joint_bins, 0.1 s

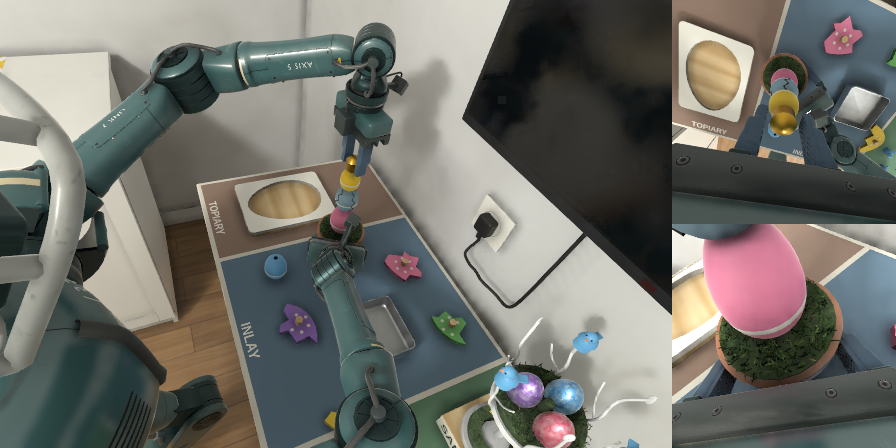R joints 84 -5 -108 69 -131 25 51, 550 224 28, 47 67 -58, 81 -58 0, 94. L joints 112 32 -93 64 -77 106 -144, 556 232 255, 0 1 -100, 3 -100 -1, 37. Torso joints 261. Base. Camera 227 -232 689, 38 57 -73, 89 -45 11

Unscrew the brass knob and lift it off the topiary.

128 128 128 128 128 128 128 197 128 128 128 128 128 128 127 1 128 128 128 128
